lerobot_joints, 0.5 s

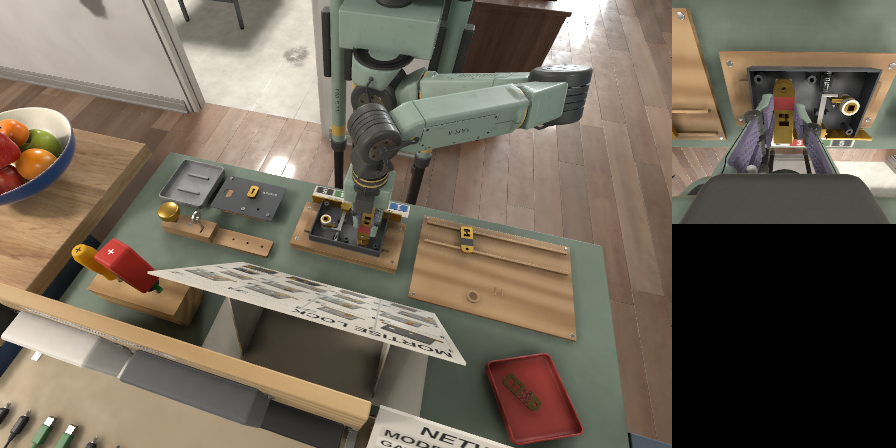R joints -81 107 68 134 62 93 122, 532 45 71, 0 0 -100, 0 -100 0, 25. Torso joints 604. Base. Camera 931 109 687, -51 -17 -84, -28 96 -2
{"j1.pos": -80.7, "j2.pos": 107.4, "j3.pos": 68.1, "j4.pos": 133.9, "j5.pos": 62.3, "j6.pos": 93.0, "j7.pos": 122.4, "grip.pos": 21, "t1.pos": 604.3, "forward.pos": 0.0, "left.pos": 0.0, "turn_left.pos": 0.0}

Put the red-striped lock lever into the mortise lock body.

{"j1.pos": -80.5, "j2.pos": 106.4, "j3.pos": 70.3, "j4.pos": 135.1, "j5.pos": 64.5, "j6.pos": 91.8, "j7.pos": 122.0, "grip.pos": 13, "t1.pos": 604.3, "forward.pos": -0.1, "left.pos": 0.1, "turn_left.pos": 0.0}
